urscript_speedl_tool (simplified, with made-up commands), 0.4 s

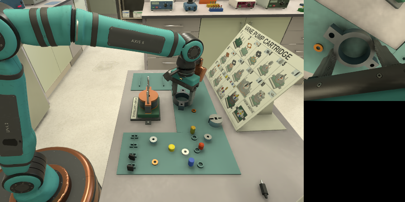R 124 476 612, 0 100 0, -69 0 73, 76. Camera 496, -1 63 78, 100 1 0

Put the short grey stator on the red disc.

speedl(in_tool([0.018, 0.009, -0.097, 0.00, -0.01, -0.01]), a=5)
rq_move(93)
